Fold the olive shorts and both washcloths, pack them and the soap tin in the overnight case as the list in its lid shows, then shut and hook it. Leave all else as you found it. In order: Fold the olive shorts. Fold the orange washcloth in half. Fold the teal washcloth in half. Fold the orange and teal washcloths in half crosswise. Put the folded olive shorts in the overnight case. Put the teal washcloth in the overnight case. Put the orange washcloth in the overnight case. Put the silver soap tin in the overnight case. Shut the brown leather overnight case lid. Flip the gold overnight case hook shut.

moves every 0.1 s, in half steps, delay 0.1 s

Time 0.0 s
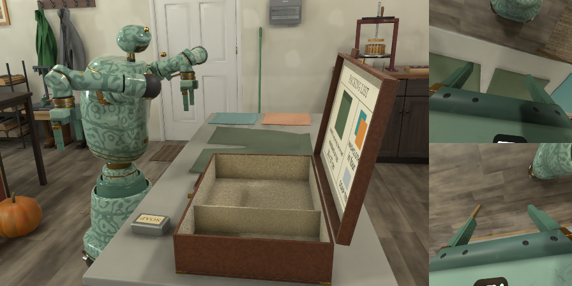C518 R376597544500600500516500599110e440555576 L468595665500600500515500599110e479543737

hold
R509496499499500496500 L498500501
R522492493497500490500
R542486487497502482500
R560480481495502476500
R569476479494502472500 L500498500
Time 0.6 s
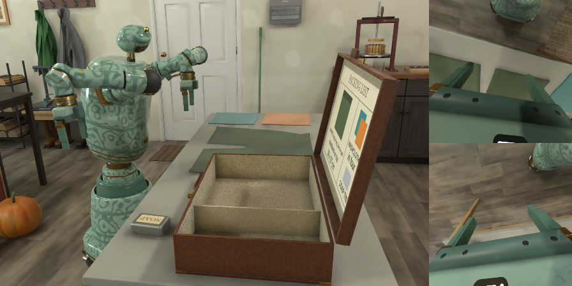C518 R385594541512599498516500599110e441550578 L468595665500600500515500599110e479543737

R572476480493502470500
R571476478493502470500
R571476478493502470500
R571474478493502470500
R571474478493502470500
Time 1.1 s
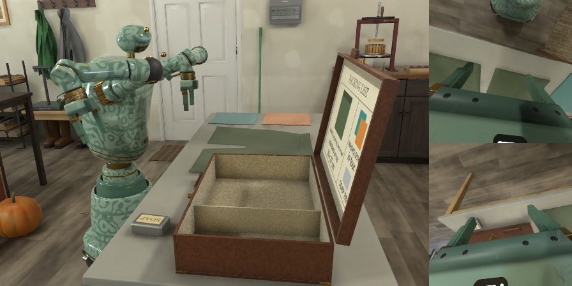C518 R405588535538592491519501598110e442541583 L468595665500600500515500599110e479543736

R569474479495502469500
R569474479495502469500
R569474479493502470500e503478518
R569472479493502470500e501480514
R569472479493502470500e505484516
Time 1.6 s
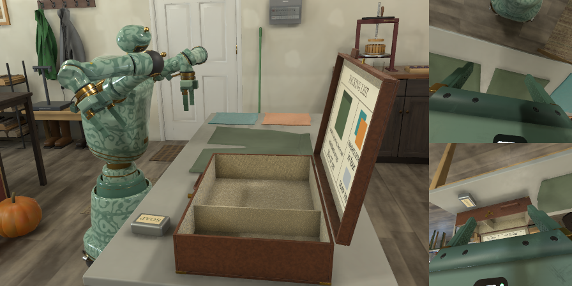C518 R424581530562577486521501598110e442535587 L468595665500600500516500599110e479543737

R568472478493504470500e505490514
R568472478493504470500e503492510
R568472478493502470500e505490514
R562474480493502473500
R554476483494502475500
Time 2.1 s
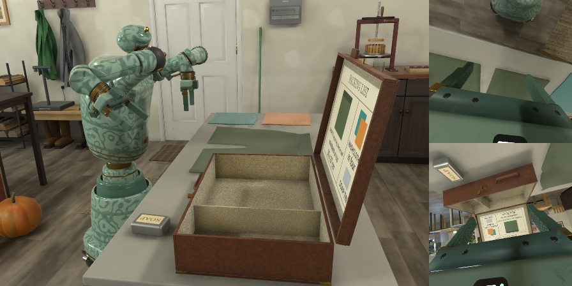C518 R443573524580557481523500597110e444534590 L468595665500600500516500599110e479543737

R544482485495502479500
R532486489497502485500e506504505
R516490495499502491500
hold
R500500500499500498500
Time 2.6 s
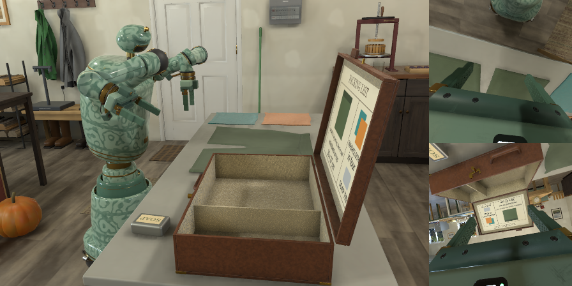C518 R450570521586547479524500597110e446536591 L468595665500600500515500599110e479543737

R500500500
L498500501500500500460
L505500504500496500460
L514502509498488501460
L527506517497478502486
